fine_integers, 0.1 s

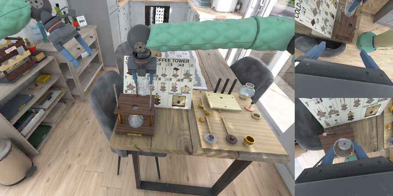R 683 -40 276, 25 -5 -97, -18 -98 0, 58. L 737 206 378, -10 -52 -85, -98 19 1, 110. Base. Camera 148 -5 646, 75 -7 -66, -9 -100 0
68331,-3988,27649,30758,-2724,4028,5759,73684,20568,37804,16988,-20533,4827,11000,0,0,0

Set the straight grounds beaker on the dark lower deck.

66289,-143,25208,30803,-2706,4030,5241,73688,20558,37851,17000,-20548,4815,11000,-2,-1,2
